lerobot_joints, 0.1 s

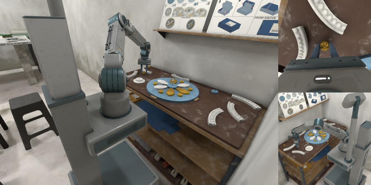R joints -57 50 -36 83 32 57 -32, 546 344 46, 0 0 -100, 72 -70 0, 31. Torso joints 402. Base. Camera -199 -502 458, 55 68 -49, 78 -62 2
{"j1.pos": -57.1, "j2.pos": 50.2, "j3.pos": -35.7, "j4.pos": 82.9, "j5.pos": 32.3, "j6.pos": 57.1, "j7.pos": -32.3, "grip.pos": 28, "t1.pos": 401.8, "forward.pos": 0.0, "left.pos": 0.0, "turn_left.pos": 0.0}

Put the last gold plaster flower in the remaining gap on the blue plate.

{"j1.pos": -56.0, "j2.pos": 48.0, "j3.pos": -38.3, "j4.pos": 86.3, "j5.pos": 33.3, "j6.pos": 57.2, "j7.pos": -33.6, "grip.pos": 19, "t1.pos": 402.3, "forward.pos": 0.0, "left.pos": 0.0, "turn_left.pos": 0.0}
